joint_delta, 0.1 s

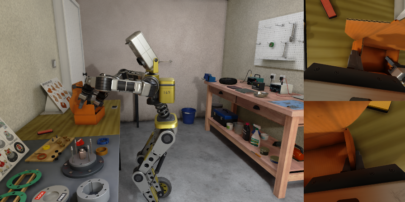R joints 97 31 -115 100 -120 59 -99, 541 -118 25, 51 1 -86, 1 -100 0, 9. L joints 106 40 -103 103 -101 65 -113, 535 132 140, 46 -13 -88, -3 -99 13, 0. Torso joints 383. Base. Camera -22 1437 514, 4 -97 -24, -100 -4 -1

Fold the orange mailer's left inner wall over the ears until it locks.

R495495499494502500504498 L504446484493466515543524 B500500500
